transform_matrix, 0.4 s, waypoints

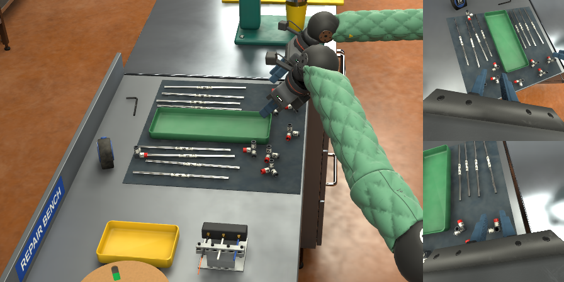R 991 401 943, 45 46 -77, 73 -69 1, 27. L 731 643 1065, 59 16 -79, 26 -97 1, 30. Camera -307 1536 1990, 66 -46 -60, -60 -80 -5
right matrix: 0.523 0.726 0.446 0.991 0.558 -0.688 0.464 0.401 0.644 0.006 -0.765 0.943; gripper: 0.027
left matrix: 0.761 0.261 0.594 0.731 0.209 -0.965 0.156 0.643 0.614 0.005 -0.789 1.065; gripper: 0.030

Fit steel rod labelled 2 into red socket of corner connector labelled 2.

right matrix: 0.529 0.726 0.440 0.991 0.555 -0.688 0.467 0.400 0.642 -0.003 -0.767 0.903
left matrix: 0.748 0.306 0.589 0.770 0.242 -0.952 0.188 0.635 0.618 0.002 -0.786 1.056; gripper: 0.024
